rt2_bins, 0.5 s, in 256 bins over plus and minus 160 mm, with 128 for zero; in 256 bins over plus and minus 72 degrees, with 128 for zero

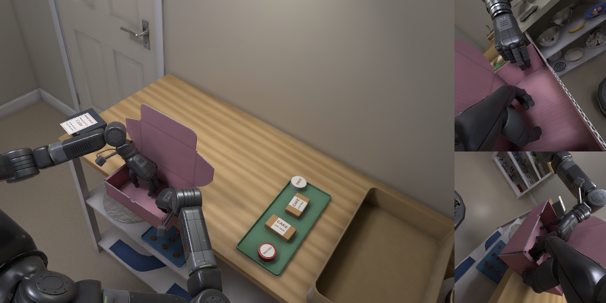R 474 -112 906, 35 -5 -94, -1 100 -6, 19, tips 16 32 123, 23 66 125, 6 65 124, -10 41 59, -21 40 54. L 501 50 877, 1 0 -100, -15 99 0, 44, tips 15 -18 124, 24 -77 125, 6 -76 125, -10 -40 66, -22 -39 59. Base. Camera -51 -589 1893, 62 36 -70, 58 -81 9

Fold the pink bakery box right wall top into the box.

0 128 127 131 141 128 133 251 129 133 126 128 124 127 128 125 127 128 128 128 128 128 128 128 128 128 128 128 128 150 128 128 128 128 128 128 128 128 128 128 128 128 128 128 128 128 128 128
